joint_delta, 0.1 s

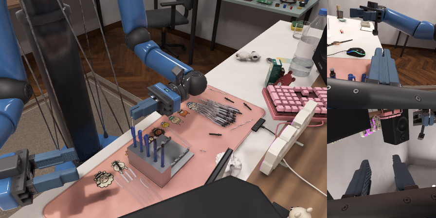R joints 45 5 92 92 -105 -82, 465 -297 986, 50 87 0, -87 50 0, 40. L joints -11 5 86 90 -89 91, 421 -80 953, -18 -98 0, -98 18 0, 2. Torso joints 674. Base. Camera 792 -404 1375, -50 58 -64, 76 65 1

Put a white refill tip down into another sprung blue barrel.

L500501498500500499498
